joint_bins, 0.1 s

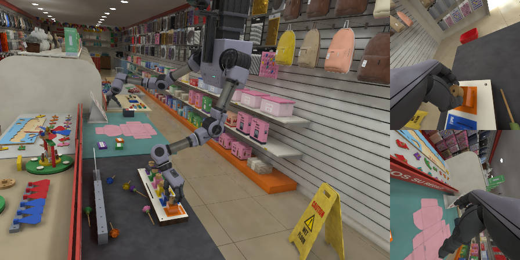R joints 40 38 49 158 69 -154, 542 -698 329, -35 -46 -82, 62 -77 16, 96, tips 15 -12 123, 26 105 124, 5 106 125, -16 106 122, -40 102 103. L joints 12 0 59 -30 -94 128, 390 369 95, 0 -1 -100, 55 -83 0, 25, tips 15 -28 124, 22 -67 125, 5 -69 125, -11 -40 63, -27 -38 56. Torso joints 696. Base. Camera 734 1361 745, -38 -88 -28, -92 37 8

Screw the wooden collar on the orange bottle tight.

128 128 128 128 128 128 255 128 128 128 128 128 128 128 128 128 128 128 128 128 128 128 115 128 142 119 152 93 28 128 128 128 128 128 128 128 128 128 128 128 128 128 128 127 128 128 128 128
